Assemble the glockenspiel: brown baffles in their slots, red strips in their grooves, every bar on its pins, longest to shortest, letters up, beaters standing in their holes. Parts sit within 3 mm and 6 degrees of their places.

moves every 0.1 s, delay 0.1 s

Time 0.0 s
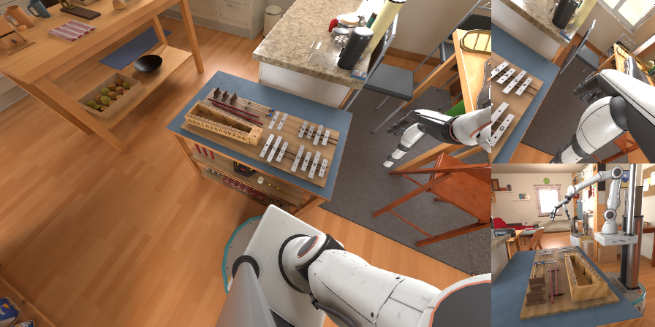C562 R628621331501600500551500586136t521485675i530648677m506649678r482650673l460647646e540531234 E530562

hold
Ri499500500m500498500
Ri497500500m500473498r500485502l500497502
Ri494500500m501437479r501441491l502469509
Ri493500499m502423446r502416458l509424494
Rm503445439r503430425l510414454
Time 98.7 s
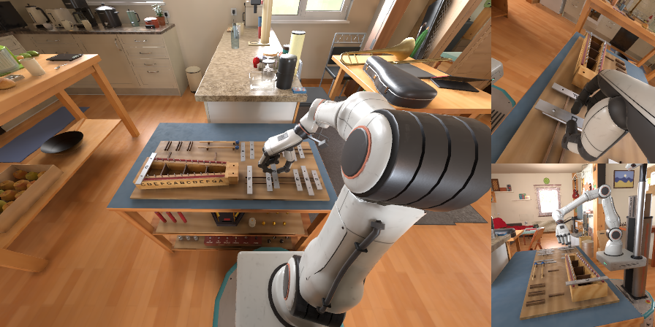C548 R530635361500599484400500504005t524547655i526584657m509562590r486560580l469559573e544533282 E500548

R452479501
R450485501
R449489502
R447493501
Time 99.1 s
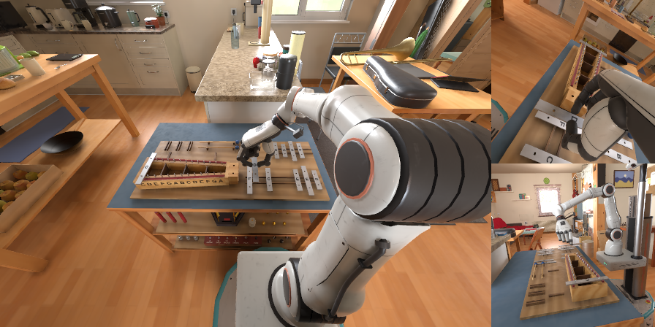C548 R508626362500599484400501505005t524547655i526584657m509564589r486561579l469559573e540532278 E500548

R447496501
R447498502
R448498502
R447498501
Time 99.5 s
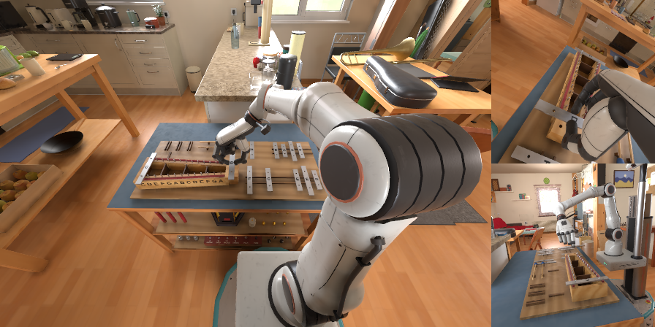C548 R484624363500599484400501505005t524547655i526584657m509564589r486561579l469559573e536533280 E500548

R447497501
R448497501
R448498502
R448499502
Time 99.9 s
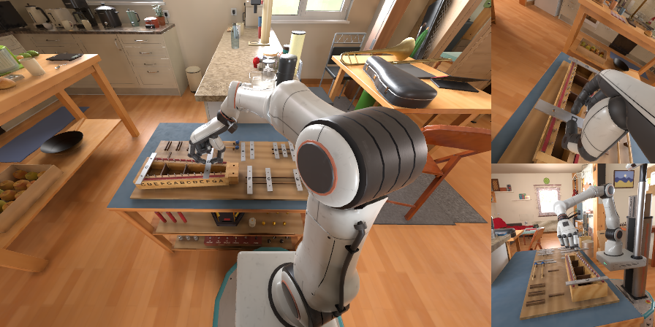C548 R461624364500599484400501505005t524547655i526584657m509564589r486561579l469559573e530535285 E500548

R448499502
R447500502
R447502502
R448504502
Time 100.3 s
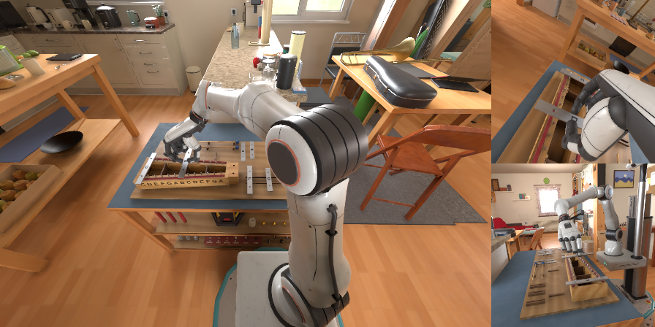C548 R437624365500599484400501505005t524547655i526584657m509564589r486561579l469559573e522538292 E500548

R449506501500500501500
R451508502
R456509502
R468508501
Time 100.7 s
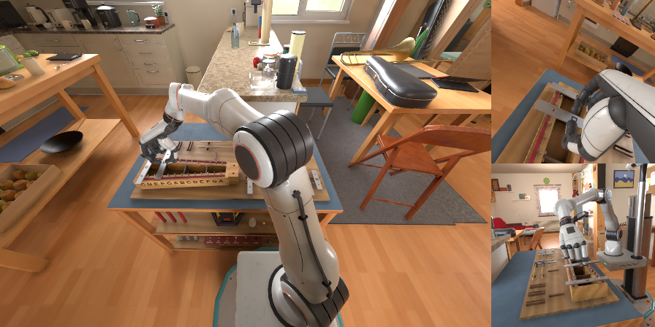C548 R415626366501599483400502504005t524547655i526584657m509564589r486561579l469559573e510546300 E500548

R481508501
R493504501
R499501500501501502500
hold
